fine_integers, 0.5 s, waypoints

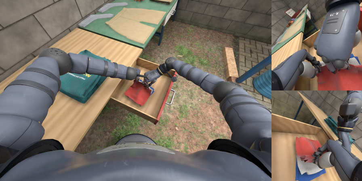R 513 -81 753, -6 19 -98, -28 94 19, 0, tips 14 36 125, 24 49 125, 6 52 126, -10 42 56, -22 42 51. L 568 -9 753, 0 0 -100, -97 23 0, 0, tips 15 -36 125, 24 -50 126, 6 -50 126, -10 -42 56, -22 -42 51. Base. Head 0 60. Camera 117 0 1379, 50 0 -87, 0 -100 0
51319,-8149,75327,4481,-30642,-3003,0,1379,3576,12519,2392,4889,12526,594,5177,12556,-980,4244,5582,-2200,4169,5091,56807,-850,75263,19475,-24630,13,0,1505,-3627,12495,2401,-4992,12563,637,-5003,12574,-1048,-4238,5617,-2172,-4155,5121,0,0,0,-11,10467

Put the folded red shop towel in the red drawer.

52520,-9008,72491,4685,-30708,-2629,0,1975,7236,10757,1821,3195,11755,478,3624,11619,-995,4222,5563,-2151,4128,5137,58049,-1690,72440,19097,-24124,-1324,0,1901,-7117,10814,1864,-3309,11784,410,-3413,11531,-1070,-4264,5582,-2101,-4148,5097,0,0,-1,-9,10466
